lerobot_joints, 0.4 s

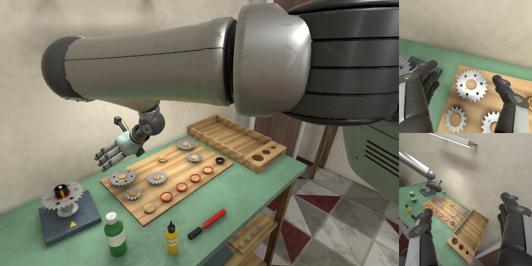R joints 40 52 -4 133 -66 1 164, 513 -112 537, 51 81 -28, 85 -43 31, 126, tips 0 -75 145, 23 74 147, 0 74 147, -23 74 147. L joints 81 56 -111 87 -53 -47 -113, 615 517 123, 43 54 -72, 67 -73 -14, 107, tips 0 63 145, 23 -61 147, 0 -61 147, -23 -61 147. Torso joints 859. Base. Camera -116 427 603, 84 -24 -49, -27 -96 2
{"right_j1.pos": 40.2, "right_j2.pos": 51.6, "right_j3.pos": -4.0, "right_j4.pos": 133.3, "right_j5.pos": -66.0, "right_j6.pos": 1.4, "right_j7.pos": 164.4, "right_grip.pos": 100, "right_thumb_x.pos": 0.0, "right_thumb_y.pos": -75.3, "right_thumb_z.pos": 145.1, "right_index_x.pos": 23.0, "right_index_y.pos": 73.6, "right_index_z.pos": 146.7, "right_middle_x.pos": 0.0, "right_middle_y.pos": 73.6, "right_middle_z.pos": 146.7, "right_ring_x.pos": -23.0, "right_ring_y.pos": 73.6, "right_ring_z.pos": 146.7, "left_j1.pos": 80.6, "left_j2.pos": 56.3, "left_j3.pos": -110.8, "left_j4.pos": 87.4, "left_j5.pos": -53.2, "left_j6.pos": -47.3, "left_j7.pos": -113.3, "left_grip.pos": 85, "left_thumb_x.pos": 0.0, "left_thumb_y.pos": 63.2, "left_thumb_z.pos": 145.1, "left_index_x.pos": 23.0, "left_index_y.pos": -61.1, "left_index_z.pos": 146.9, "left_middle_x.pos": 0.0, "left_middle_y.pos": -61.2, "left_middle_z.pos": 146.9, "left_ring_x.pos": -23.0, "left_ring_y.pos": -61.0, "left_ring_z.pos": 146.7, "t1.pos": 859.1, "forward.pos": 0.0, "left.pos": 0.0, "turn_left.pos": 0.0}

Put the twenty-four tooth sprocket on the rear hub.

{"right_j1.pos": 40.1, "right_j2.pos": 51.6, "right_j3.pos": -3.8, "right_j4.pos": 133.5, "right_j5.pos": -65.9, "right_j6.pos": 1.5, "right_j7.pos": 164.5, "right_grip.pos": 100, "right_thumb_x.pos": 0.0, "right_thumb_y.pos": -75.3, "right_thumb_z.pos": 145.1, "right_index_x.pos": 23.0, "right_index_y.pos": 73.6, "right_index_z.pos": 146.8, "right_middle_x.pos": 0.0, "right_middle_y.pos": 73.6, "right_middle_z.pos": 146.8, "right_ring_x.pos": -23.0, "right_ring_y.pos": 73.6, "right_ring_z.pos": 146.8, "left_j1.pos": 73.7, "left_j2.pos": 48.4, "left_j3.pos": -116.6, "left_j4.pos": 81.3, "left_j5.pos": -41.8, "left_j6.pos": -59.8, "left_j7.pos": -112.1, "left_grip.pos": 85, "left_thumb_x.pos": 0.0, "left_thumb_y.pos": 63.4, "left_thumb_z.pos": 144.7, "left_index_x.pos": 23.0, "left_index_y.pos": -61.5, "left_index_z.pos": 146.5, "left_middle_x.pos": 0.0, "left_middle_y.pos": -61.5, "left_middle_z.pos": 146.9, "left_ring_x.pos": -23.0, "left_ring_y.pos": -61.4, "left_ring_z.pos": 146.7, "t1.pos": 859.3, "forward.pos": 0.1, "left.pos": 0.1, "turn_left.pos": 0.0}
